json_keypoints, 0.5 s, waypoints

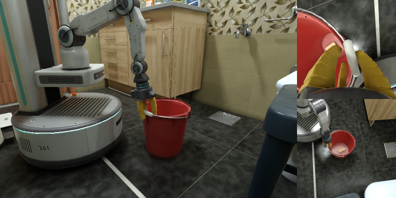R 453 -115 246, 17 -5 -98, -68 -73 -8, 41. Camera 503 -894 601, -6 94 -32, 100 6 -1
{"arm": {"points": [432.5, -109.4, 364.2, 473.5, -93.1, 248.5, 432.0, -137.7, 243.7]}}

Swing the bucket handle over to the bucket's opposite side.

{"arm": {"points": [453.9, -84.9, 445.3, 494.3, -68.6, 329.5, 453.6, -112.5, 324.7]}}
